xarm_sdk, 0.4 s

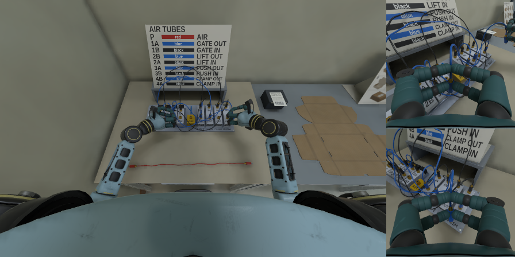R 509 -188 164, 73 46 -51, 54 -84 0, 0, tips 19 -6 108, 19 6 108, -19 9 110, -19 -9 110. L 502 100 165, 71 -63 -31, -66 -75 0, 0, tips 19 7 109, 19 -6 109, -19 -10 110, -19 10 109. Base. Head 0 60. Camera 118 0 681, 50 0 -87, 0 -100 0
right.set_servo_cartesian([508.9, -187.6, 163.8, -179.8, -59.5, 32.3])
right.set_gripper_position(0)
right.move_thumb(18.6, -5.8, 108.1)
right.move_index(18.6, 5.7, 108.2)
right.move_middle(-18.6, 9.0, 109.7)
right.move_ring(-18.6, -8.9, 109.7)
left.set_servo_cartesian([502.3, 99.8, 165.5, -179.8, -72.2, -41.7])
left.set_gripper_position(0)
left.move_thumb(18.6, 6.7, 108.9)
left.move_index(18.6, -6.4, 108.8)
left.move_middle(-18.6, -9.7, 109.7)
left.move_ring(-18.6, 9.9, 109.4)
base.move(0.0, 0.0, 0.0)
head.move(0.0, 60.2)

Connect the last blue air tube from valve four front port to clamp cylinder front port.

right.set_servo_cartesian([524.7, -159.9, 156.4, -180.7, -75.1, 20.9])
right.move_thumb(18.6, 4.1, 99.3)
right.move_index(18.6, -10.0, 93.3)
right.move_middle(-18.6, -9.8, 92.7)
right.move_ring(-18.6, 9.9, 92.8)
left.set_servo_cartesian([521.5, 80.3, 158.6, -177.6, -85.4, -27.7])
left.move_thumb(18.6, 5.5, 108.0)
left.move_index(18.6, -3.3, 106.7)
left.move_middle(-18.6, -4.5, 106.5)
left.move_ring(-18.6, 5.5, 106.6)
head.move(-0.1, 60.2)
